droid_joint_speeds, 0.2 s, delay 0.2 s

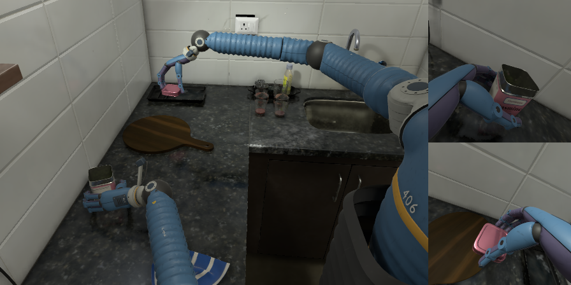R joints 72 77 -67 75 95 -51 15, 768 -751 183, 12 33 -94, 97 -25 4, 82, tips 15 -10 143, 23 86 142, 6 87 142, -11 86 137. L joints 61 8 -78 78 -7 -60 152, 892 -242 49, 59 -69 -42, -76 -65 0, 97, tips 15 15 142, 23 -97 142, 6 -97 142, -10 -97 137. Torso joints 412. Camera 452 509 778, 9 -82 -57, -99 -10 0

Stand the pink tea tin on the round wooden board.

[0.00, 0.00, 0.00, 0.00, 0.00, 0.00, 0.00, 0.43, 0.000, 0.000, 0.000, 0.000, 0.000, 0.000, 0.000, 0.000, 0.000, 0.000, 0.000, 0.000, 0.00, 0.00, 0.00, 0.00, 0.00, 0.00, 0.00, 0.26, 0.005, -0.006, -0.010, 0.000, 0.013, 0.000, 0.000, 0.013, 0.000, 0.000, 0.013, 0.000, 0.000]
